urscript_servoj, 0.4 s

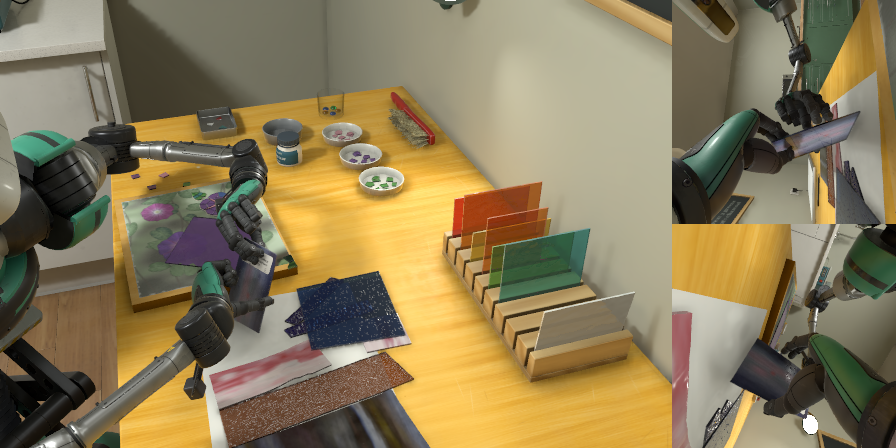R joints 87 3 -75 83 -55 52 42, 421 288 68, 15 91 -38, -98 17 2, 81, tips 15 -1 125, 23 95 126, 6 95 126, -10 40 66, -21 40 59. L joints 139 128 -114 126 152 -59 -128, 429 324 121, 81 -38 -45, 18 89 -41, 0, tips 18 -41 124, 23 -54 124, 6 -54 122, -10 -43 56, -22 -41 51. Torso joints 89. Camera 1001 -409 816, -41 71 -57, 87 49 -2
servoj([1.5224, 0.0547, -1.3068, 1.4418, -0.9674, 0.9092, 0.7337]) # right
rq_move(41) # right
set_thumb([0.015, -0.001, 0.125]) # right
set_index([0.023, 0.095, 0.126]) # right
set_middle([0.006, 0.095, 0.126]) # right
set_ring([-0.010, 0.040, 0.066]) # right
set_little([-0.021, 0.040, 0.059]) # right
servoj([2.4230, 2.2407, -1.9931, 2.2021, 2.6541, -1.0292, -2.2350]) # left
rq_move(255) # left
set_thumb([0.018, -0.041, 0.124]) # left
set_index([0.023, -0.054, 0.124]) # left
set_middle([0.006, -0.054, 0.122]) # left
set_ring([-0.010, -0.043, 0.056]) # left
set_little([-0.022, -0.041, 0.051]) # left
set_torso([0.089])

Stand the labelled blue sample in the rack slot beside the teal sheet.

servoj([1.5304, 0.1105, -1.2973, 1.5120, -0.9633, 0.9084, 0.7617]) # right
set_middle([0.006, 0.094, 0.126]) # right
set_little([-0.021, 0.039, 0.059]) # right
servoj([2.4228, 2.2411, -1.9924, 2.2029, 2.6542, -1.0290, -2.2343]) # left
rq_move(254) # left
set_thumb([0.021, -0.069, 0.110]) # left
set_index([0.021, -0.041, 0.118]) # left
set_middle([0.005, -0.043, 0.116]) # left
set_ring([-0.010, -0.044, 0.056]) # left
set_little([-0.021, -0.041, 0.051]) # left
